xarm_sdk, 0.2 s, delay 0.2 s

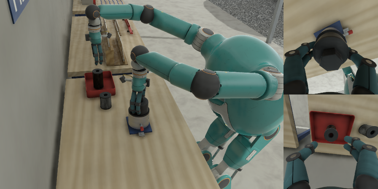R 618 -375 176, 0 -1 -100, -2 100 -1, 69, tips 0 -44 146, 12 43 147, -12 43 147. L 516 -2 110, 0 0 -100, -60 -80 0, 71, tips 0 45 145, 12 -43 147, -12 -43 147. Base. Camera 840 885 775, -30 -79 -54, -94 34 2
right.set_servo_cartesian([617.7, -375.3, 176.2, -179.6, -0.1, -179.0])
right.set_gripper_position(466)
right.move_thumb(0.0, -43.6, 145.6)
right.move_index(11.5, 42.5, 146.6)
right.move_middle(-11.5, 42.7, 146.6)
left.set_servo_cartesian([516.0, -2.4, 110.4, -180.0, 0.2, -36.7])
left.set_gripper_position(477)
left.move_thumb(0.0, 45.1, 145.1)
left.move_index(11.5, -42.9, 146.5)
left.move_middle(-11.5, -42.7, 146.5)
base.move(0.0, 0.0, 0.0)

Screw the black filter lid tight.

right.set_servo_cartesian([618.4, -375.2, 175.9, -179.6, -0.2, -179.0])
right.set_gripper_position(471)
right.move_thumb(0.0, -43.9, 145.6)
right.move_index(11.5, 42.9, 146.6)
right.move_middle(-11.5, 43.1, 146.6)
left.set_servo_cartesian([517.6, -2.4, 110.3, -180.2, 0.0, -68.7])
left.set_gripper_position(376)
left.move_thumb(0.0, 9.6, 136.5)
left.move_index(11.5, -13.5, 140.6)
left.move_middle(-11.5, -13.2, 140.6)
base.move(-0.1, 0.1, 0.0)
